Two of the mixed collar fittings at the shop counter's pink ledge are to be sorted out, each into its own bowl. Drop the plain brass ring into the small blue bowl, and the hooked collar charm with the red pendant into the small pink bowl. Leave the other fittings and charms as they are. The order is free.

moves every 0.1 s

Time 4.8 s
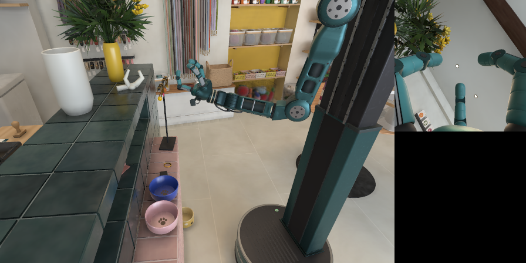C531 R489560473443418504582443495060t500462645i533519645m467519645e598593444

hold
hold
R500503499e501503500
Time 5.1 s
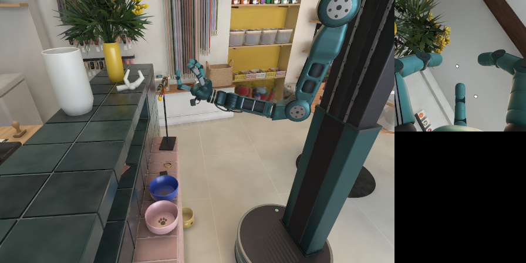C531 R490560473443418504582443495060t500462645i533519645m467519645e598593444

R500508499e500509500
R500515500e500515500
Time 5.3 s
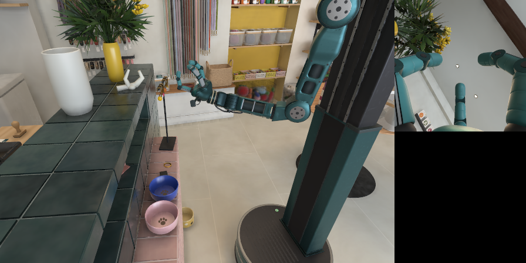C531 R490561473443418504582443495060t500462645i533519645m467519645e598594444

R500520500e500519500
R500525500e500521500
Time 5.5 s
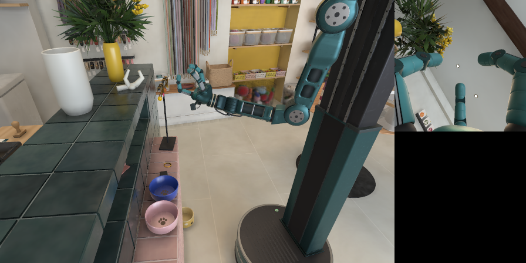C531 R490566473443418504582443495060t500462645i533519645m467519645e598598444

R500526500e500521500
R500523500e500521500
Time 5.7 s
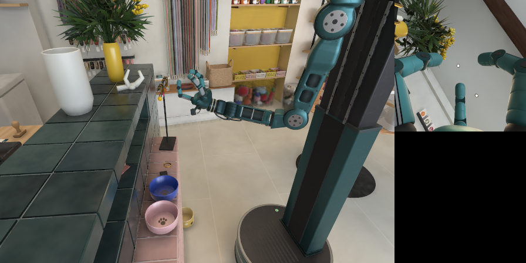C531 R490571473443418504582443495060t500462645i533519645m467519645e598603444

R500521500e500521500
R500520500e500521500
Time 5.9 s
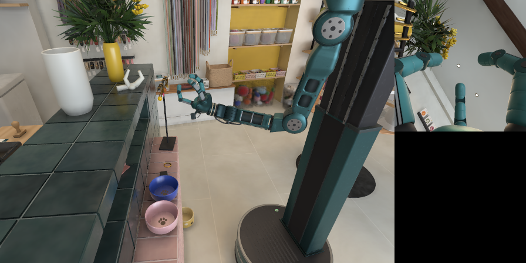C531 R490575473443418504582443495060t500462645i533519645m467519645e598608444

R500521500e500521500
R500521500e500521500
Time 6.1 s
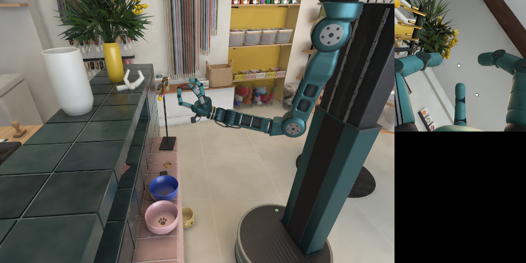C531 R490580473443418504582443495060t500462645i533519645m467519645e598612444

R500522500e500521500
R500520500e500521500
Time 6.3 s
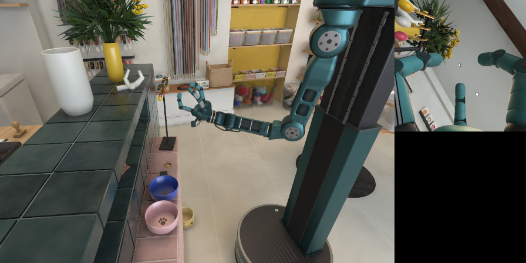C531 R490585473443418504582443495060t500462645i533519645m467519645e598617444

R500520500e500521500
R500520500e500521500
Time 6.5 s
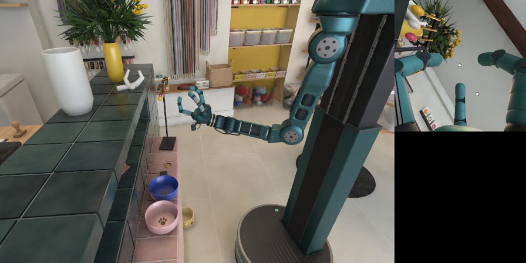C531 R490589473443418504582443495060t500462645i533519645m467519645e598621444

R500521500e500521500
R500521500e500521500
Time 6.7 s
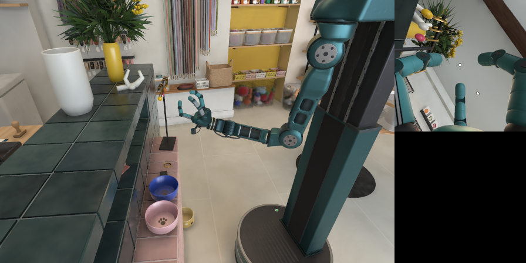C531 R490594473443418504582443495060t500462645i533519645m467519645e598626444

R500520500e500521500
R500519500e500521500
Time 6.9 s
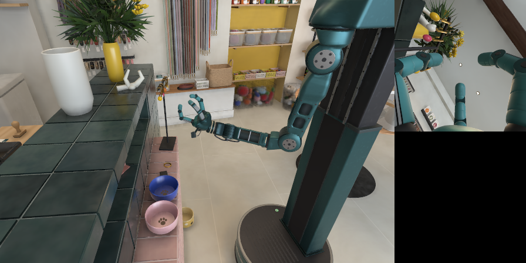C531 R490597473443418504582443495060t500462645i533519645m467519645e598630444

R500515500e500521500
R500510500e500515500
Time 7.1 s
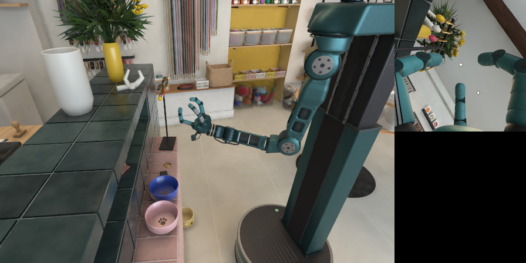C531 R490602473443418504582443495060t500462645i533519645m467519645e598635444

hold
hold
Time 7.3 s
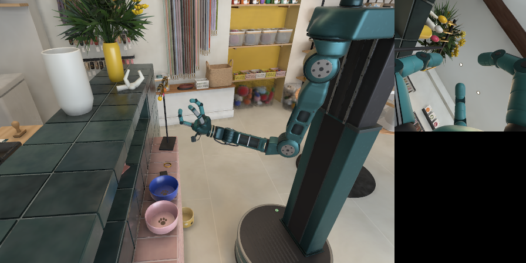C531 R490603473443418504582443495060t500462645i533519645m467519645e598636444

hold
hold
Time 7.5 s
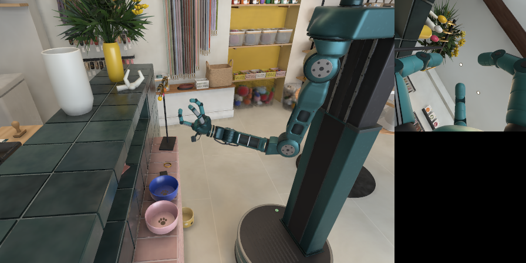C531 R490603473443418504582443495060t500462645i533519645m467519645e598636444

R490500498
R481499496
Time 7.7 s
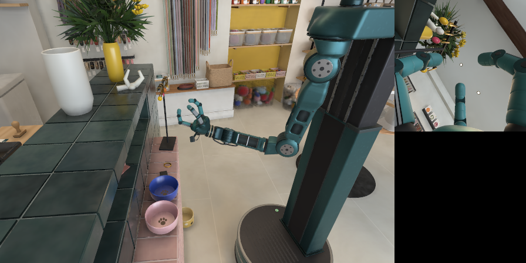C531 R487603472443418504582443495060t500462645i533519645m467519645e597636445

R477498495500501500500
R480499496
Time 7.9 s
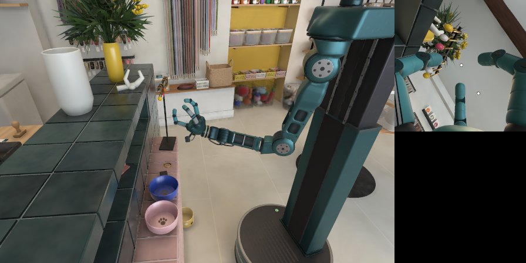C531 R482602471443418504582443494060t500462645i533519645m467519645e593635446

R488500497
hold
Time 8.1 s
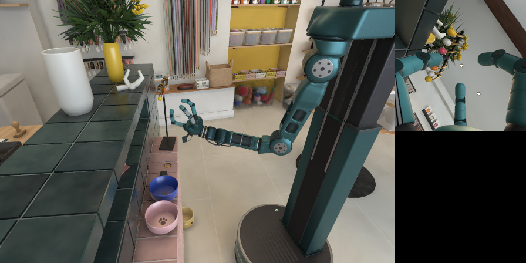C531 R480602471443418504582443494060t500462645i533519645m467519645e590635446

hold
hold
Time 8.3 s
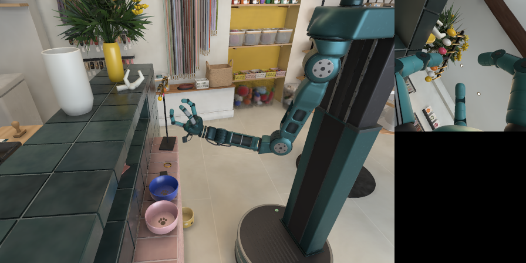C531 R480602471443418504582443494060t500462645i533519645m467519645e590635446

R493495505
R486490511
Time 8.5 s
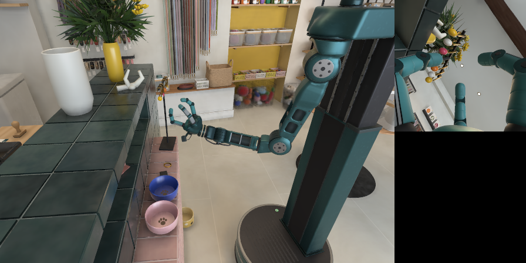C531 R478601472443418504582443494060t500462645i533519645m467519645e589635447

R480486514
R479486513
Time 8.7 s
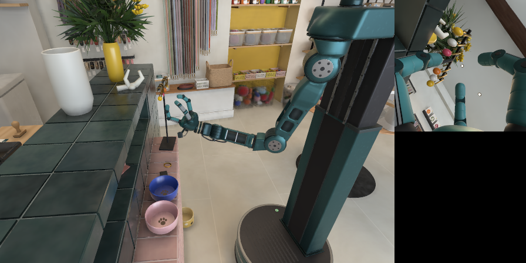C531 R475599474443418504582443494060t500462645i533519645m467519645e585633449

R480487509
R482489505
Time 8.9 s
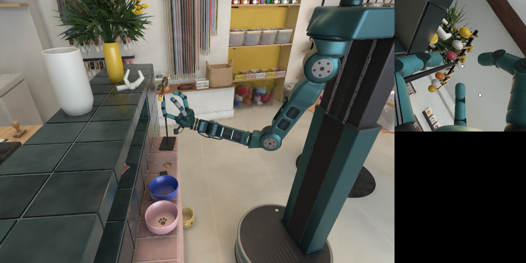C531 R470595477443418504582443494060t500462645i533519645m467519645e580632450

R483489502
R485488500
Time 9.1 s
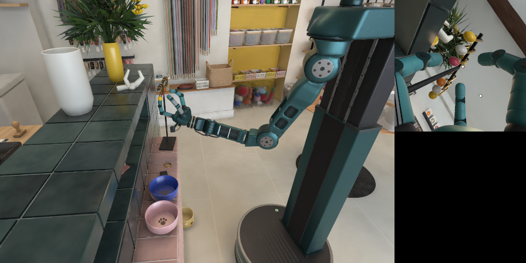C531 R466592477443418504582443494060t500462645i533519645m467519645e577631451

R490486500
R495485501
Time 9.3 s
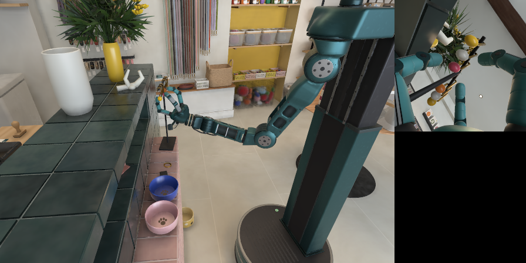C531 R465590477443418504582443494060t500462645i533519645m467519645e574630452

R499487500
R500492500t500502498i498499496m502499496
